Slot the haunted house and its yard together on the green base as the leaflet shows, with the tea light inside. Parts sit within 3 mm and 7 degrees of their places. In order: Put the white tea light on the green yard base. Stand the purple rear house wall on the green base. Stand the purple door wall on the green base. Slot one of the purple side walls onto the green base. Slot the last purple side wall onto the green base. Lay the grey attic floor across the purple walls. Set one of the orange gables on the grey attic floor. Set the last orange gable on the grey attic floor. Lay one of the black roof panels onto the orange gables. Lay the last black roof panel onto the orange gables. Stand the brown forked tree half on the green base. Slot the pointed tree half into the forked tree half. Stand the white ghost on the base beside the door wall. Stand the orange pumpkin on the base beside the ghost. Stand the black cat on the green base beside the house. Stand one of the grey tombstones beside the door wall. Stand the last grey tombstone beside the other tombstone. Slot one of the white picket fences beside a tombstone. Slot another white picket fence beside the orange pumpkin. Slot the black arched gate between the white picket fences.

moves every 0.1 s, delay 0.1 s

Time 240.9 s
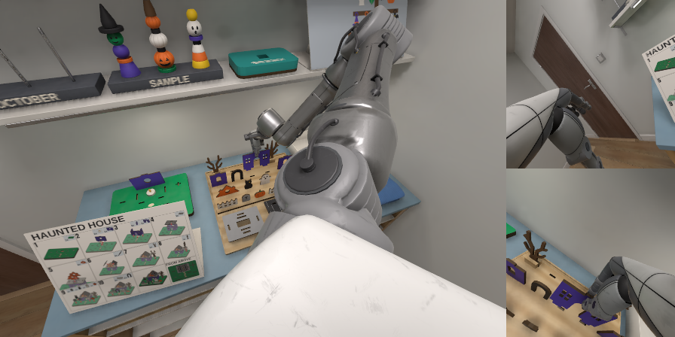C547 R500647411503599489467511594000t517542634i518557636m507547570r489544562e563530369 L352632217461589525575546453104t509510633i525388635m506387635r489387631e430614115 E442547

R452495478493500497500t504532485m500501498r500502499e467503515
R452500477495500497500t504532485
R452502477t504532485
R453503476t504532485
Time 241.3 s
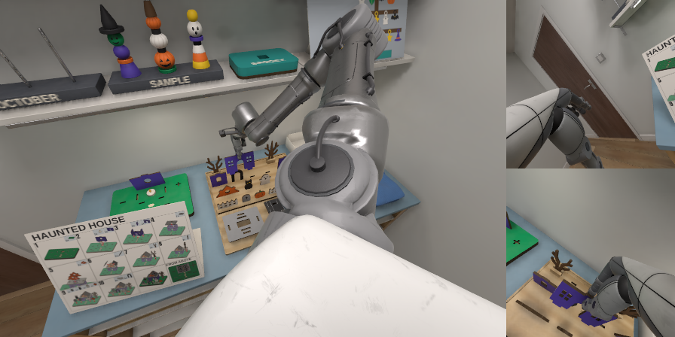C547 R481644402507597479468522592000t517542634i518557636m507548568r489546560e552531374 L352632217461589524575546453104t509510633i525388635m506387635r489387631e431614115 E442547

R453503477t504532485
R453503477t504532485
R453503477t504532485e457509508
R455503477500499501500t504532485e456508505
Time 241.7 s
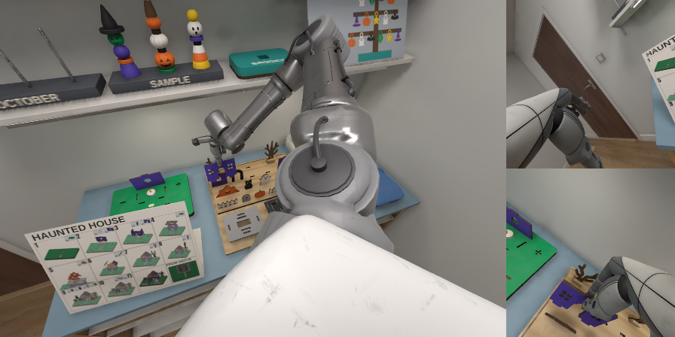C547 R461646393508597479468523592000t517542634i518557636m507548568r489547560e536537379 L353632217461589525575546453104t509510633i525388635m506387635r489387631e431614115 E442547

R461503480t504532485
R470502485t504532485
R483500491t504532485
Rt504532485
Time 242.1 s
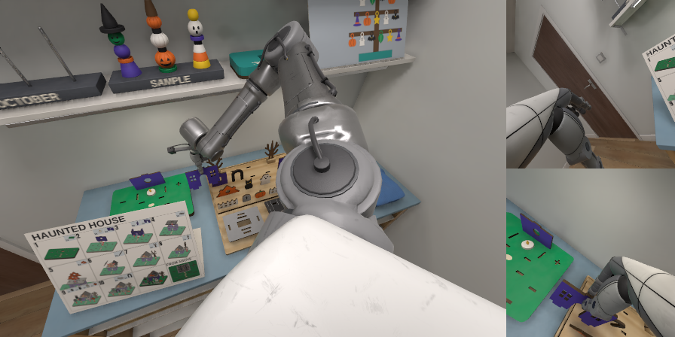C547 R444648385508597478467523592000t517542634i518557636m507548568r489547560e522540380 L353632217461589525575546453104t509510633i525388635m506387635r489387631e431614115 E442547

Rt504532485
Rt504532485
Rt504532485
Rt504532485
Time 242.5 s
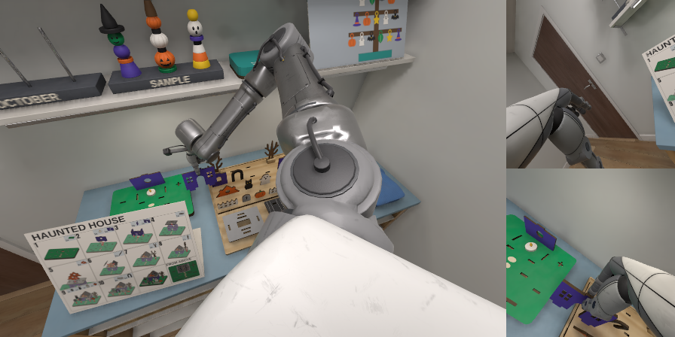C547 R442648384507597479467523592000t517542634i518557636m507548568r489547560e520540380 L353632217461589525575546453104t509510633i525388635m506387635r489387631e431614114 E442547

Rt504532485
R501499500t504532485
Rt504532485
Rt504532485
Rt504532485
Rt504532485
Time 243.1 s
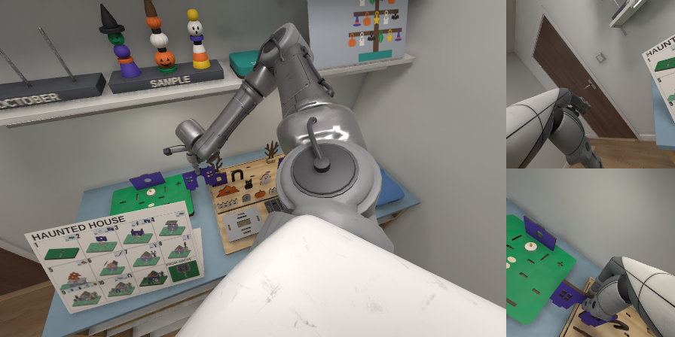C547 R442648384507597479467523592000t517542634i518557636m507548568r489547560e520540380 L353632217461589525575546453104t509510633i525388635m506387635r489387631e431614114 E442547

Rt504532485 B502503500
Rt504532485 B509510500
Rt504532485 B518521501
Rt504532485 B526532502
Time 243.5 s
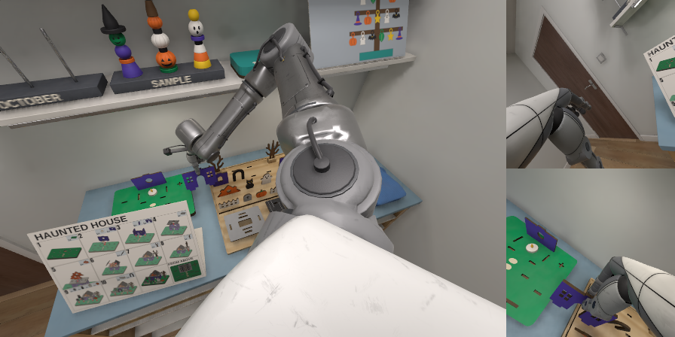C547 R441648384507597478467523592000t517542634i518557636m507548568r489547560e519540380 L352631217460588524575547453104t509510633i525388635m506387635r489387631e430614114 E442547

Rt504532485 B532540502
Rt504532485 B536545502
Rt504532485 B537547502
Rt504532485 B536545502
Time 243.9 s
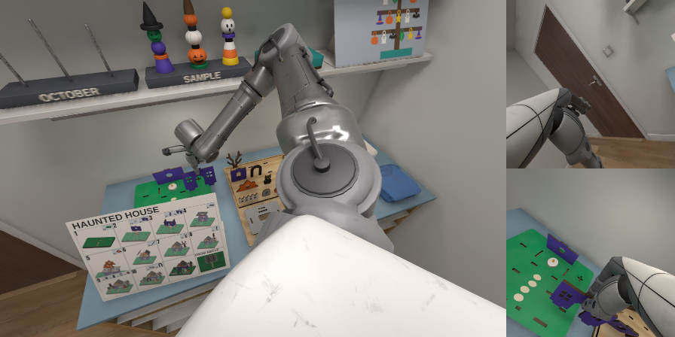C547 R442648384507597479467523592000t517542634i518557636m507548568r489547560e523540381 L352632217461589525575546453104t509510633i525388635m506387635r489387631e435613116 E442547

Rt504532485 B533540502
Rt504532485 B527532501
Rt504532485 B519523501
Rt504532485 B509512501
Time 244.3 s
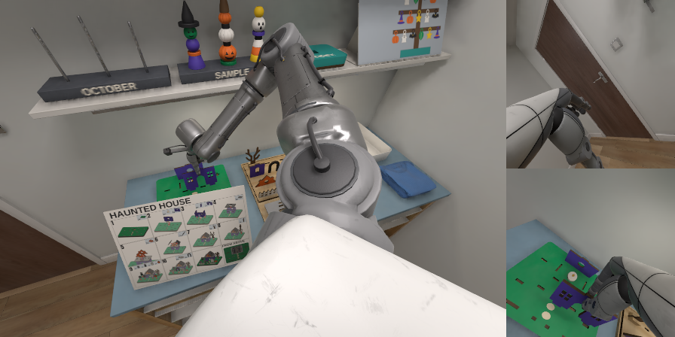C547 R443648384508597479467523592000t517542634i518557636m507548568r489547560e523540381 L353633217461589525575546453104t509510633i525388635m506387635r489387631e435613115 E442547

Rt504532485
Rt504532485
Rt504532485
Rt504532485
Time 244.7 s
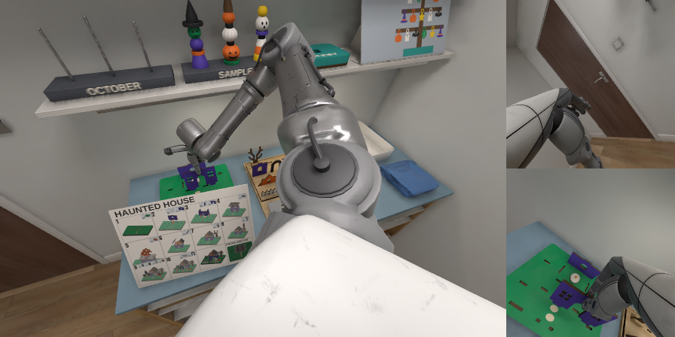C547 R443648384507597479467523592000t517542634i518557636m507548568r489547560e520540380 L353631217460588525575547453104t509510633i525388635m506387635r489387631e431614114 E442547

Rt504532485
Rt504532485
Rt504532485
Rt504532485
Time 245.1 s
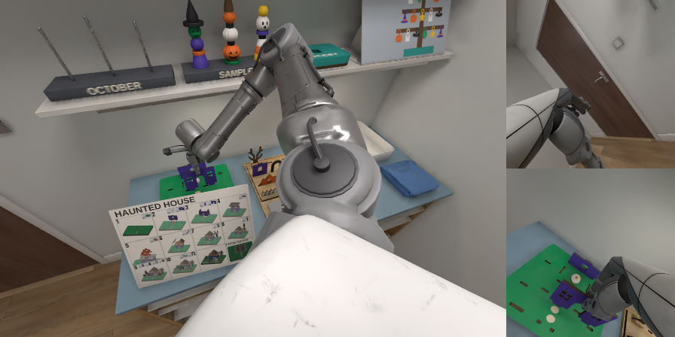C547 R443648384507597479467523592000t517542634i518557636m507548568r489547560e520540380 L353632217461589525575546453104t509510633i525388635m506387635r489387631e432614115 E442547

Rt504532485
Rt504532485
R493503504t504532485
R483509511500501500500t504532485
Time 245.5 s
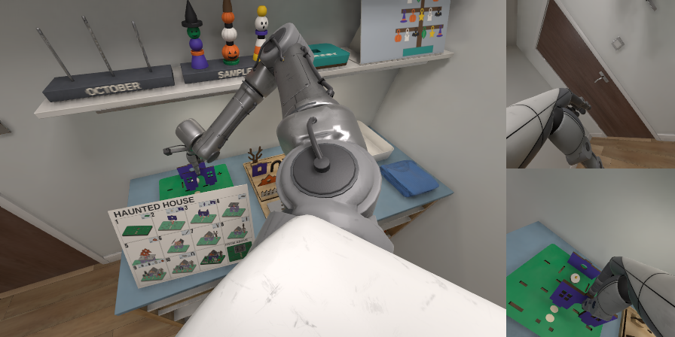C547 R442648384507597479467523592000t517542634i518557636m507548568r489547560e520540380 L353632217461589525575546453104t509510633i525388635m506387635r489387631e431614114 E442547

R477515519501501500500t504532485
R475520525502501500500t504532485
R481523522t504532485
R489524513501501501500t504532485e480517497
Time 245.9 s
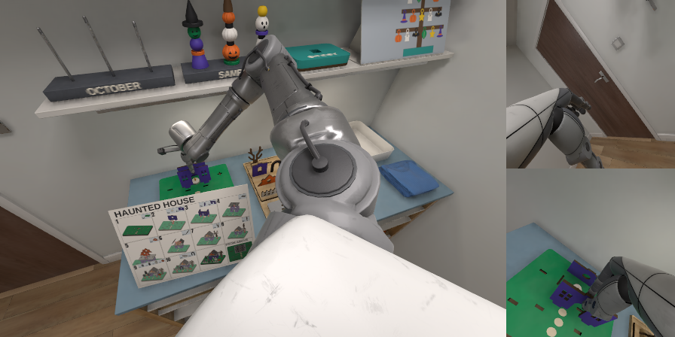C547 R433656393508598479468522592000t517542634i518557636m507548568r489547560e511546380 L353632217461589525575546453104t509510633i525388635m506387635r489387631e431614115 E442547

R497519505t504532485e486513498
R500510501t504532485e494510499
R501504499t504532485
Rt504532485
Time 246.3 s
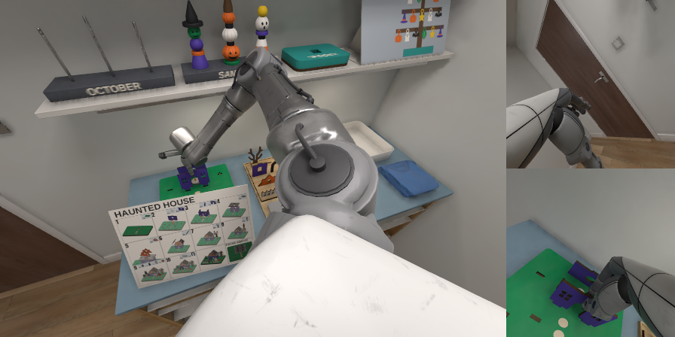C547 R430663396507598480469522592000t517542634i518557636m507548568r489547560e505551379 L353632217461589525575546453104t509510633i525388635m506387635r489387631e432614114 E442547

Rt504532485
Rt504532485
Rt504532485
Rt504532485
Rt504532485
Rt504532485
R501501500t504532485
R500505500t504532485
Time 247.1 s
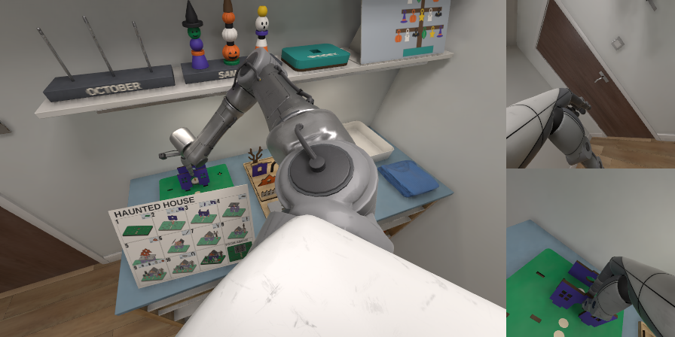C547 R430663396507598480469521593000t517542634i518557636m507548568r489547560e505552379 L353632217461589525575546453104t509510633i525388635m506387635r489387631e431614114 E442547

R500508500t504532484
R500507502t504532484
R499504503501500500500t504532485
R499501502t504532485
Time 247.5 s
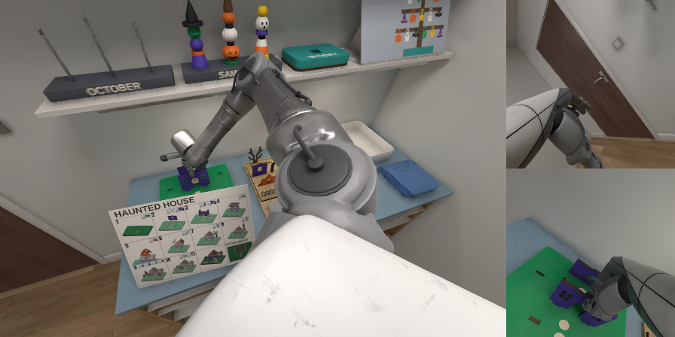C547 R430666397507598480469521593000t517542634i518557636m507548568r489547560e505554379 L353632217461589525575546453104t509510633i525388635m506387635r489387631e432614114 E442547

R501500500503500501500t504532485
R503498497507500503500t504532485
R504498493510500504500t504532485
R504499491511500504500t504532485
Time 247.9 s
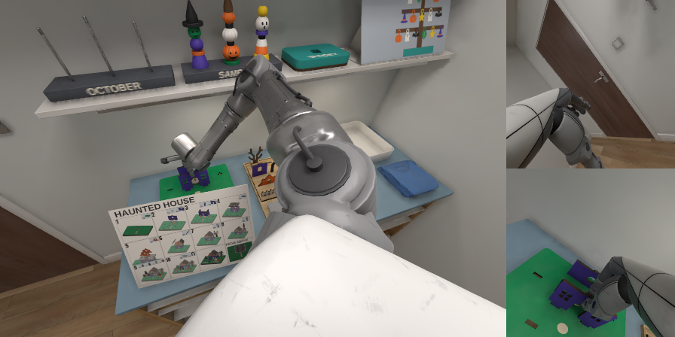C547 R430667396505599487468514594000t517542634i518557636m507548568r489547560e505556379 L353632217461589525575546453104t509510633i525388635m506387635r489387631e432614114 E442547

R504501490510500504500t504532485
R503502491508500503500t504532485
R503502493506500502500t504532485
Rt504532485
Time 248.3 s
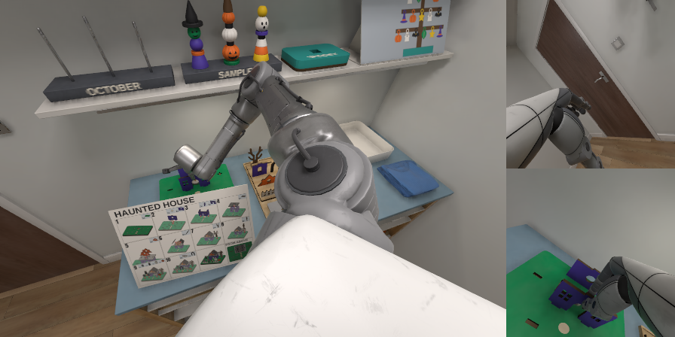C547 R431667393500600500468500595000t517542634i518557636m507548568r489547560e508559379 L353632217461589525575546453104t509510633i525388635m506387635r489387631e431614115 E442547

Rt504532485
R501499499t504532485
Rt504532485
Rt504532485
Rt504532485
R501499498501500501500t504532485
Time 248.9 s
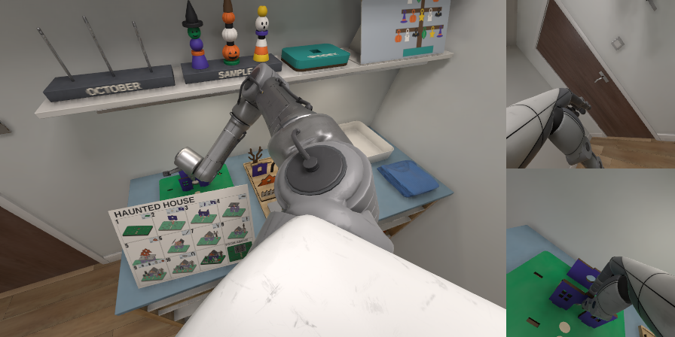C547 R431667393499600502468498595000t517542634i518557636m507548568r489547560e508560379 L353632217461589525575546453104t509510633i525388635m506387635r489387631e431614115 E442547

R502500496505500502500t504532485e496503499
R503501494507500502500t504532485
R502502495t504532485
R501502498t504532485
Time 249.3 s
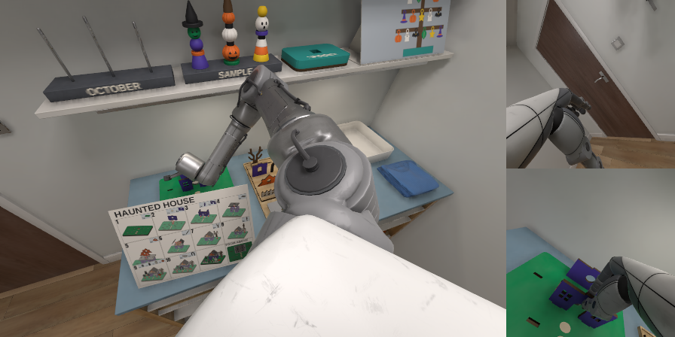C547 R432668392497600508468491594000t517542634i518557636m507548568r489547560e507561379 L353632217461589525575546453104t509510633i525388635m506387635r489387631e431614115 E442547

Rt504532485
Rt504531485
Rt504531485
Rt504532485
Rt502521491i504478490
Rt501505498i501495498
Rt500499500i500501500
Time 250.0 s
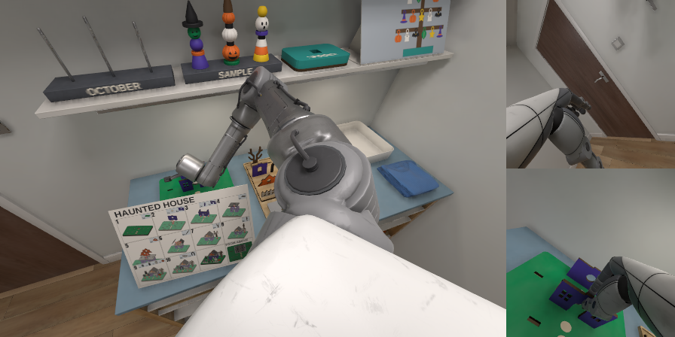C547 R432668392497600508468491594000t517542634i518558636m507548568r489547560e507562379 L353632217461589525575546453104t509510633i525388635m506387635r489387631e431614115 E442547

R501498499
Rt500499500
Ri500500499
Rt499497499i499503499
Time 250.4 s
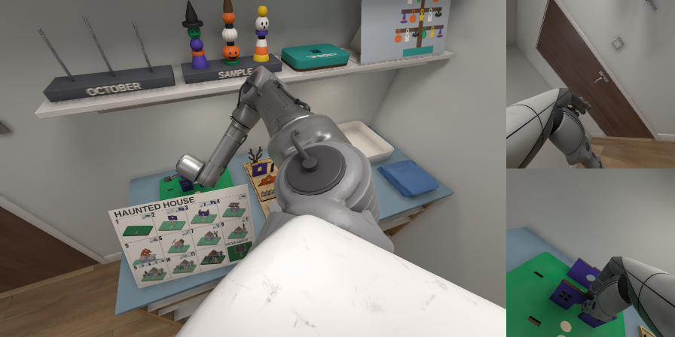C547 R432668391497600508468491594000t517540634i518560636m507549568r489547560e507562379 L353632217461589525575546453104t509510633i525388635m506387635r489387631e431614115 E442547

R501498500t499493500i499509499m500499505r500498504
R501493500t499492500i499510500r500499506
R501483499t499496500i499506500m500499508r500499506
R504474500t500500501i500501500m500500505r500499506
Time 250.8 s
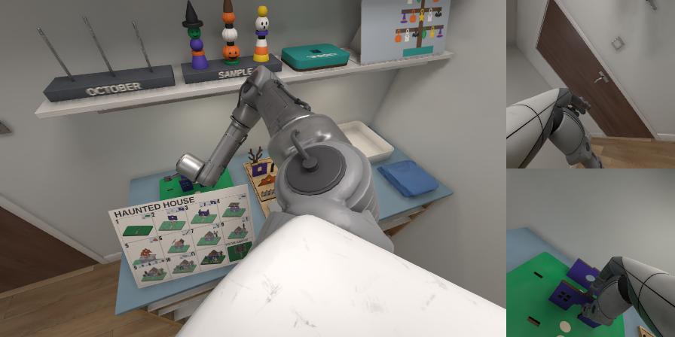C547 R432667392497600508468491594008t516533634i517567635m507548571r489545564e508561379 L353632217461589525575546453104t509510633i525388635m506387635r489387631e431614115 E442547

R512472504501500499500t500501500i500499500m500501504r500498505
R523475510501500498500t500501500m500500502e519478504
R537482516501500497500m500500502e528478503 Le498501501
R546489520500500496500m499500502r500500501
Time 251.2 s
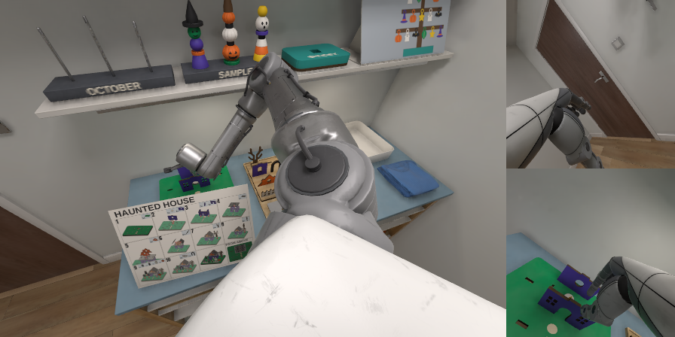C547 R437655394498600510468490594009t516533634i517568635m507548577r489543571e514552380 L353631217461589525575546453104t509510633i525388635m506387635r489387631e431613114 E442547

R551493520500500495500m499500502
R553498517501500495500m500500502
R552498515501500495500
R554499513501500494500m500500501e531488495
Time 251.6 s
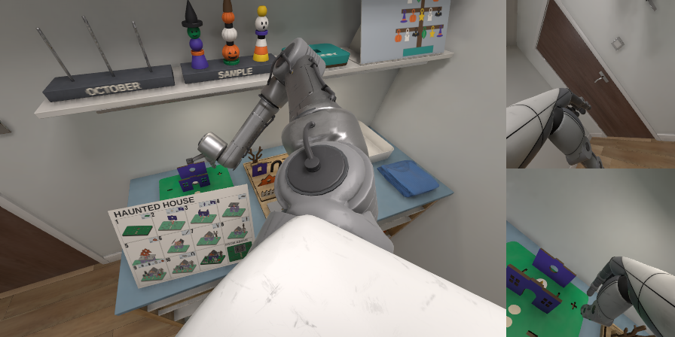C547 R457653402505599511467492594008t516533634i517568635m507547579r489543571e530546380 L353632217461589525575546453104t509510633i525388635m506387635r489387631e431614114 E442547

R554500512501500494500e530488494
R553500511501500495500e530489493
R554501510501500496500e529489492
R555501510501500496500
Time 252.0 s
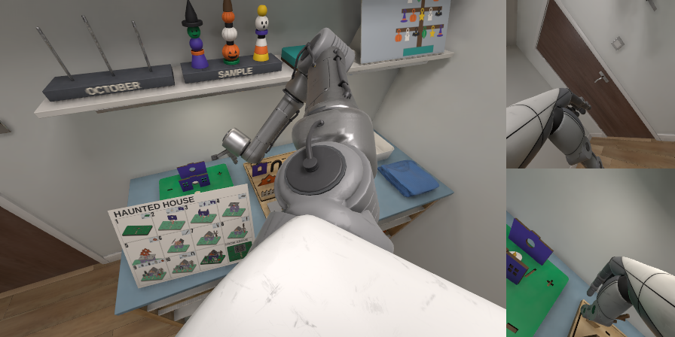C547 R480653408513598512466493594008t516533634i517568635m507547580r489543571e545541378 L353632217461589525575546453104t509510633i525388635m506387635r489387631e431614115 E442547

R552502510
R544504508500500498500
R532509505
R519511503
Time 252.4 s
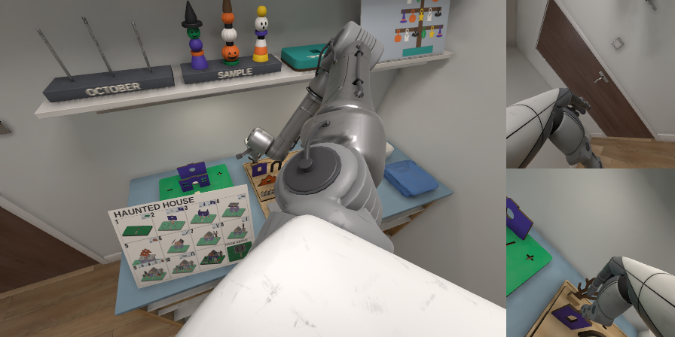C547 R502655412517598513466493594008t516533634i517568635m507547580r489543571e556537374 L352632217461589525575546453104t509510633i525388635m506387635r489387631e431614115 E442547

R508509501
R501504500
R500501499
R501500498
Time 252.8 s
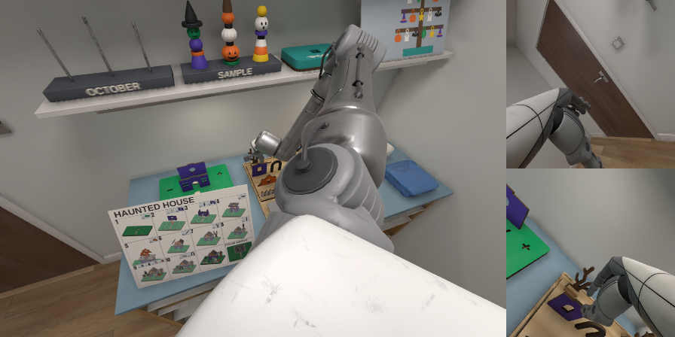C547 R507659413517598513466494594008t516533634i517568635m507547580r489543571e557539373 L352632217461589525575546453104t509510633i525388635m506387635r489387631e431614115 E442547

hold
hold
hold
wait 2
R500498498
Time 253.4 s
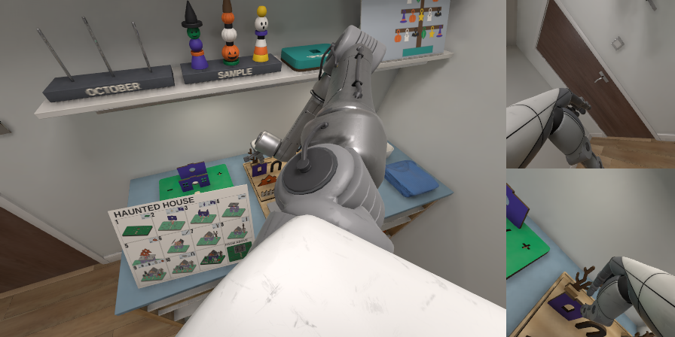C547 R507659413517598513466494594008t516533634i517568635m507547580r489543571e557539373 L352632217461589525575546453104t509510633i525388635m506387635r489387631e431614115 E442547

hold
R500499499
hold
R500499499
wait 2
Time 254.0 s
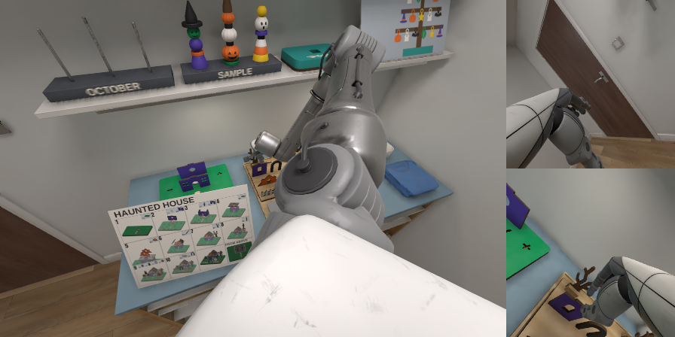C547 R507659413517598513466494594008t516533634i517568635m507547580r489543571e557539373 L352632217461589525575546453104t509510633i525388635m506387635r489387631e431614115 E442547

Re507506498
Re513510496
Re512511496
Re512510496
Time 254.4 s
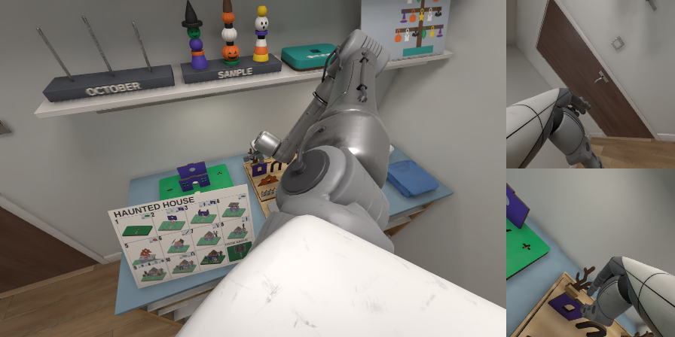C547 R507659413517598513466494594008t516533634i517568635m507547580r489543571e560541373 L352632217461589525575546453104t509510633i525388635m506387635r489387631e431613115 E442547

Re512509496
Re511510496
Re510511496
Re512513495
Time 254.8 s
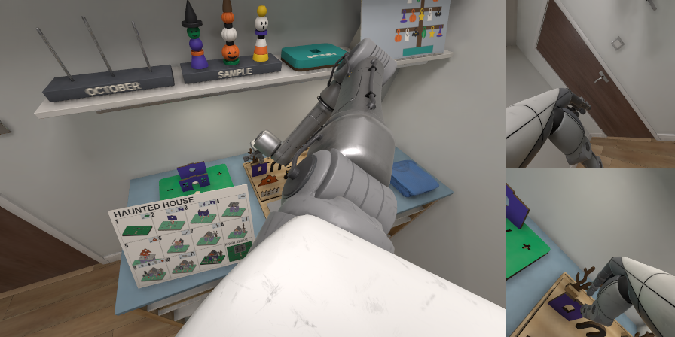C547 R507659413517598513466494594008t516533634i517568635m507547580r489543571e565545371 L352632217461589525575546453104t509510633i525388635m506387635r489387631e431614115 E442547

Re512512495
Re512515494
Re513515494
Re513517493
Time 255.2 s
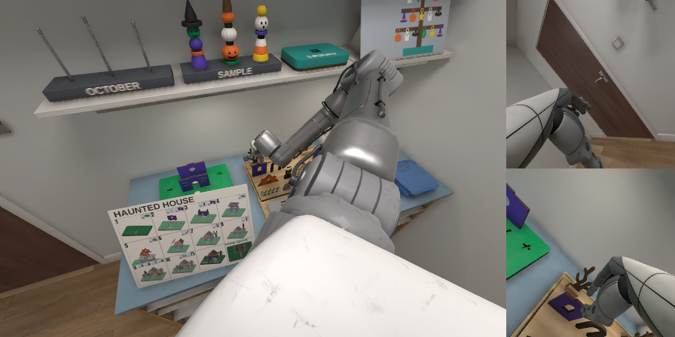C547 R507659413517598513466494594008t516533634i517568635m507547580r489543571e570550369 L352632217461589525575546453104t509510633i525388635m506387635r489387631e431613115 E442547

Re515520491
R500499499e515525490
R500499499e516528488
Re516532486
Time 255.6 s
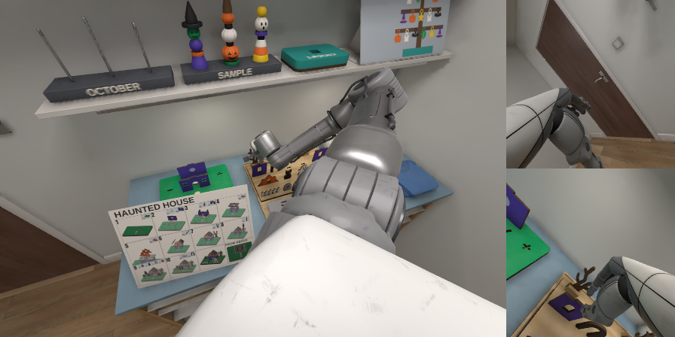C547 R506659413517598512466494594008t516533634i517568635m507547580r489543571e576558365 L352632217461589525575546453104t509510633i525388635m506387635r489387631e431614115 E442547

Re516534484
Re515539481
Re514545477
Re510548475
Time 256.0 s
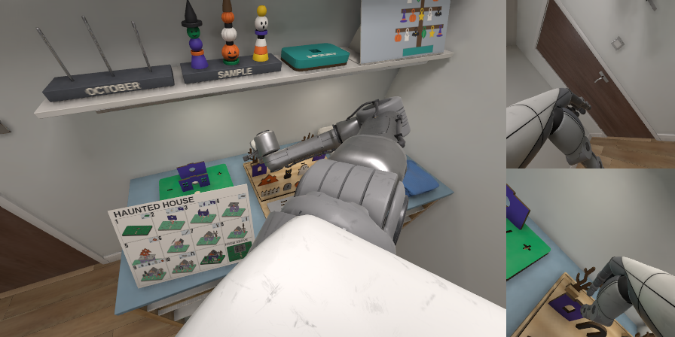C547 R506659413517598512466494594008t516533634i517568635m507547580r489543571e583572358 L352632217461589525575546453104t509510633i525388635m506387635r489387631e430614115 E442547

R500500499501500500500e506550473
Re501552471
Re497552470
R501499499e495535480
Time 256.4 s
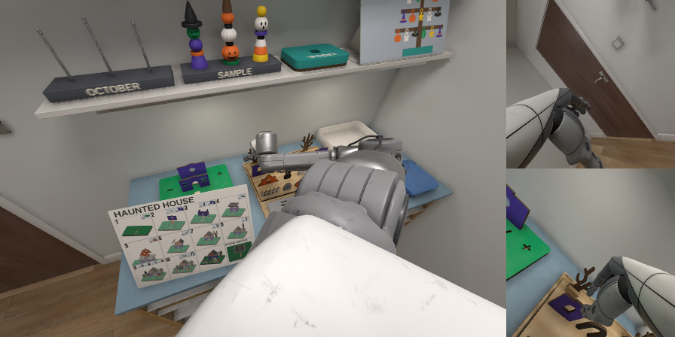C547 R506659413517598512466494594008t516533634i517568635m507547580r489543571e586593347 L352632217461589525575546453104t509510633i525388635m506387635r489387631e431614115 E442547

hold
hold
R500501499
R501509499501501500500
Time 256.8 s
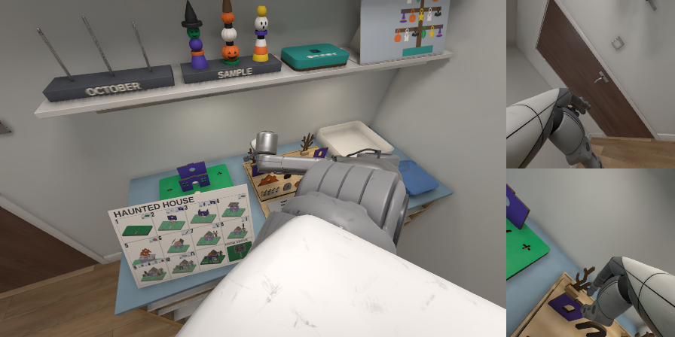C547 R507659413517598513466494594008t516533634i517568635m507547580r489543571e585601341 L352632217461589525575546453104t509510633i525388635m506387635r489387631e430614115 E442547

R501517500
R500519500501500500500
R500517499
R501509499
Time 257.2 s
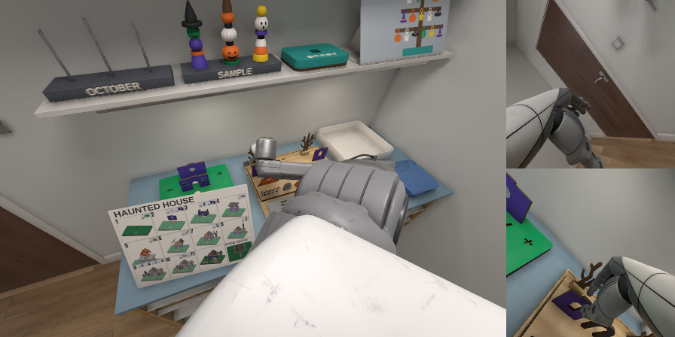C547 R507666413518597514467493594008t516533634i517568635m507547580r489543571e583605340 L352632217461589525575546453104t509510633i525388635m506387635r489387631e431614115 E442547

R500503498
hold
hold
R501499500t500501500i500499500
R501500500t501504500i500496500
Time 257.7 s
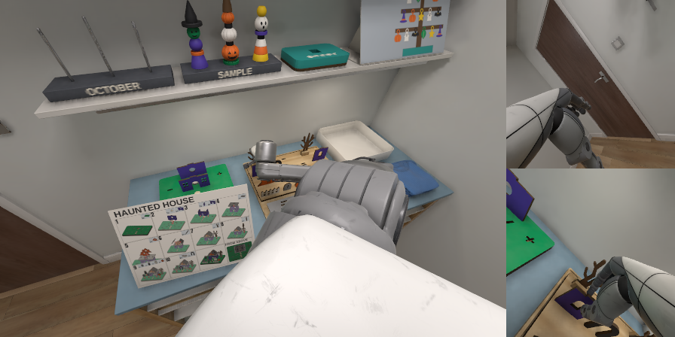C547 R506668413517598514467493594008t516533634i517568635m507547580r489543571e583607339 L352632217461589525575546453104t509510633i525388635m506387635r489387631e431614115 E442547

hold
Rt500504500i500495500
Rt501504500i501495500
Rt501504500i501495500
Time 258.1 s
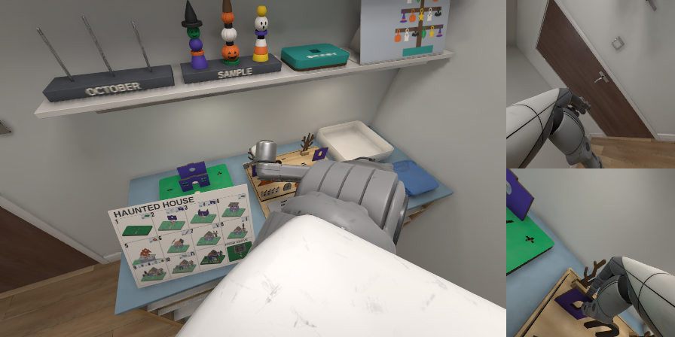C547 R507668413517598514467493594001t516538634i517563636m507547580r489543571e583607339 L352632217461589525575546453104t509510633i525388635m506387635r489387631e431614115 E442547

Rt501504500i501495500
Rt500504500i500495500
Rt501506498i501493497
R501498499t502517493i503482492m500500497r500500497
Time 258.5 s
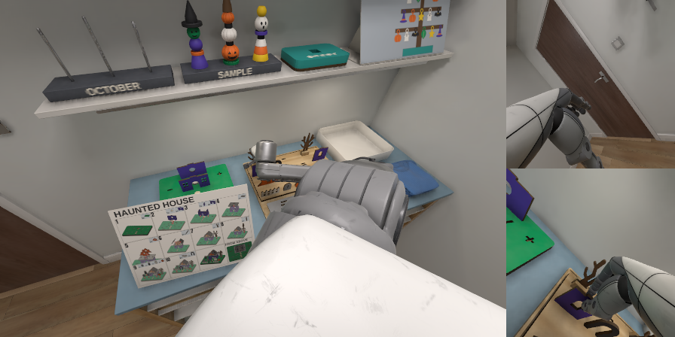C547 R507668413517598514467493594000t517541635i517560636m507547580r489543571e583607339 L352632217461589525575546453104t509510633i525388635m506387635r489387631e431614115 E442547

R501489499t503529486i505472485
R499478498t503530485i506471484m500500496r500500497
R491468495500497500500t503530486i506470484m500500497r500500497
R482464490500494500500t503529486m500500497r500500497e500483514
